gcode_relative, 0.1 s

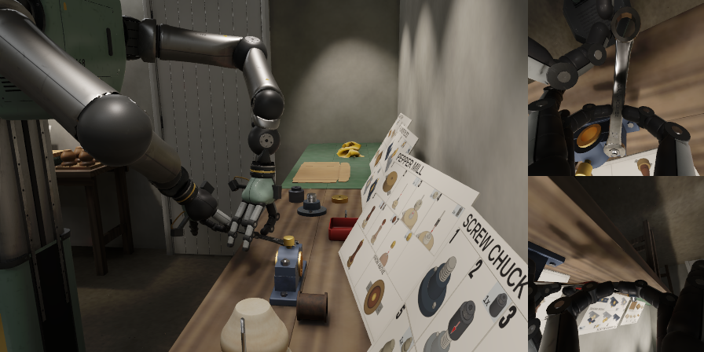R 366 121 77, 42 50 -76, -84 54 -12, 3, tips 0 -12 129, 23 102 129, 0 10 130, -23 101 130. L 459 90 76, -7 -10 -99, 44 89 -12, 11, tips 0 17 129, 23 -77 145, 0 -12 131, -23 -78 145. Base. Camera 676 -868 435, -20 96 -21, 98 19 -4

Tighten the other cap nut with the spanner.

T1 G91 G1 X1.1 Y2.6 Z0.2 A0.0 B0.1 C-1.0 S6.6
T2 G91 G1 X0.6 Y1.2 Z0.2 A0.0 B0.0 C-1.0 S0.0
